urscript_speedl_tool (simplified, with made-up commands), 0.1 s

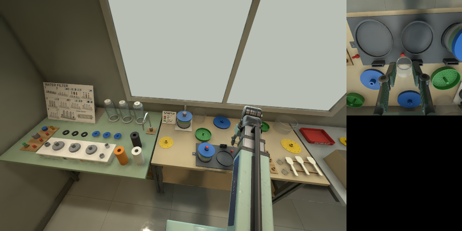R 376 665 488, 1 100 0, -99 1 13, 33. Base. Camera 801, 0 67 74, 100 0 0

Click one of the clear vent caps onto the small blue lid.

speedl(in_tool([0.048, 0.229, -0.057, 0.00, 0.00, 0.00]), a=5)
rq_move(196)
set_base([0.000, 0.000, 0.00])
